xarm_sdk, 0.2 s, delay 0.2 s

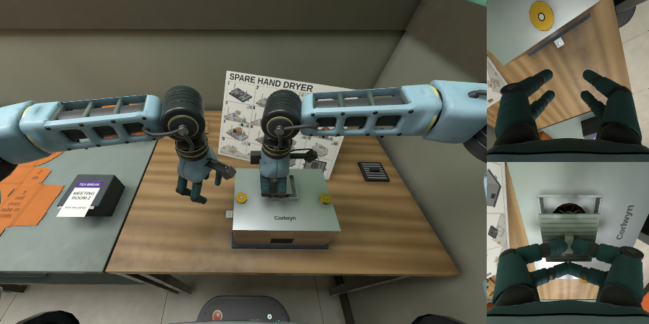R 407 -66 961, 0 -1 -100, -100 -1 0, 2, tips 19 -8 107, 19 11 107, -19 4 106, -19 -4 106. L 385 100 980, 0 0 -100, -87 49 1, 42, tips 18 29 131, 19 -30 131, -19 -29 131, -19 29 131. Base. Camera 131 2 1392, 63 0 -78, 1 -100 0
right.set_servo_cartesian([406.6, -66.2, 961.5, 179.7, -0.6, -89.4])
right.set_gripper_position(18)
right.move_thumb(18.6, -7.6, 106.5)
right.move_index(18.6, 10.9, 106.6)
right.move_middle(-18.6, 4.3, 105.9)
right.move_ring(-18.6, -4.4, 105.9)
left.set_servo_cartesian([384.7, 100.3, 980.3, 179.7, 0.1, -119.6])
left.set_gripper_position(322)
left.move_thumb(18.4, 29.0, 131.4)
left.move_index(18.6, -29.5, 130.9)
left.move_middle(-18.6, -29.1, 130.8)
left.move_ring(-18.6, 29.0, 130.7)
base.move(0.0, 0.0, 0.0)

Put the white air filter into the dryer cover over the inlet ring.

right.set_servo_cartesian([406.6, -62.0, 959.1, 180.2, 0.0, -90.3])
right.set_gripper_position(0)
right.move_thumb(18.6, 8.4, 91.5)
right.move_index(18.6, -12.8, 81.4)
right.move_middle(-18.6, -16.4, 80.3)
right.move_ring(-18.6, 16.5, 80.9)
left.set_servo_cartesian([384.5, 99.7, 980.4, 179.7, 0.2, -119.6])
left.set_gripper_position(321)
left.move_thumb(18.3, 29.0, 131.4)
left.move_middle(-18.6, -29.7, 130.4)
left.move_ring(-18.6, 29.6, 130.3)
